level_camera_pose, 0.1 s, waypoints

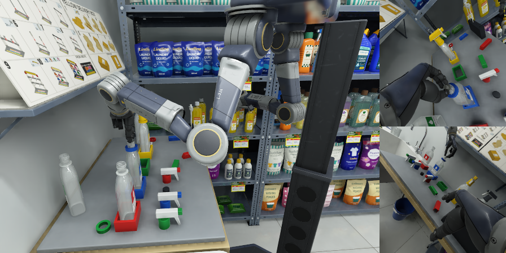R 147 418 1010, -30 94 -18, -81 -35 -47, 96, tips 14 -9 124, 24 102 126, 6 102 125, -10 40 66, -21 39 60. L -221 301 680, -2 100 4, 24 4 -97, 9, tips 15 -34 125, 24 -59 125, 7 -56 125, -10 -42 58, -22 -41 53. Base. Camera 563, 0 36 93, 100 1 0
R537605503470594482419465453096t500500500i500500500m500500500r500500500l500500500 L445575420498600504524504403009t500500500i500500500m500500500r500500500l500500500 B500500500

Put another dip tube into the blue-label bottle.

R537605503470594483419465453096i500501500 L445575420498600504524504403022t500508500i500492500m500489500r500500502l500501502 B500500499
